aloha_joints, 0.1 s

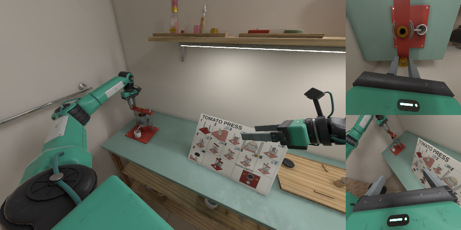R joints 57 24 -30 119 -96 87 12, 510 -16 385, 13 81 -58, 91 -33 -25, 110. L joints 68 71 -55 64 -103 100 -102, 570 708 215, 0 0 -100, -100 4 0, 27. Torso joints 630. Base. Camera 128 50 657, 67 45 -58, 56 -83 0
[1.190, 1.237, -0.952, 1.114, -1.795, 1.742, -1.788, 0.24, 0.987, 0.416, -0.521, 2.082, -1.677, 1.514, 0.216, 1.00, 0.630, 0.000, 0.000, 0.000]

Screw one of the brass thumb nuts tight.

[1.201, 1.238, -0.968, 1.107, -1.790, 1.739, -2.236, 0.14, 0.988, 0.415, -0.522, 2.081, -1.678, 1.514, 0.217, 1.00, 0.629, 0.000, 0.000, 0.000]
